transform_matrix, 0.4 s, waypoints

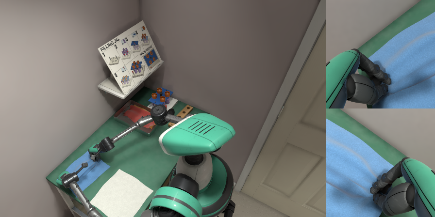R 641 -34 15, 2 9 -100, 99 -15 1, 0, tips 15 39 122, 25 47 125, 6 58 122, -10 43 56, -22 42 51. L 678 150 16, -1 -10 -100, -97 23 -2, 0, tips 15 -41 124, 26 -49 125, 5 -56 123, -10 -42 56, -22 -42 51. Base. Camera -49 575 1273, 27 -66 -70, -92 -39 1
right matrix: 0.145 0.989 0.021 0.641 0.985 -0.146 0.090 -0.034 0.092 0.007 -0.996 0.015; gripper: 0.000; thumb: 0.015 0.039 0.122; index: 0.025 0.047 0.125; middle: 0.006 0.058 0.122; ring: -0.010 0.043 0.056; little: -0.022 0.042 0.051
left matrix: -0.226 -0.974 -0.006 0.678 -0.969 0.225 -0.097 0.150 0.096 -0.016 -0.995 0.016; gripper: 0.000; thumb: 0.015 -0.041 0.124; index: 0.026 -0.049 0.125; middle: 0.005 -0.056 0.123; ring: -0.010 -0.042 0.056; little: -0.022 -0.042 0.051
base: 0.000 0.000 0.000

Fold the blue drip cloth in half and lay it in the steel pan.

right matrix: 0.151 0.988 0.022 0.642 0.984 -0.153 0.092 -0.037 0.094 0.008 -0.996 0.018; thumb: 0.018 0.062 0.112; index: 0.018 0.033 0.117; middle: 0.006 0.057 0.121; little: -0.021 0.042 0.051
left matrix: -0.223 -0.975 -0.010 0.679 -0.971 0.223 -0.091 0.152 0.090 -0.011 -0.996 0.019; thumb: 0.018 -0.067 0.111; index: 0.018 -0.033 0.119; middle: 0.005 -0.049 0.119; ring: -0.011 -0.043 0.055; little: -0.021 -0.041 0.051
base: 0.000 0.000 0.001
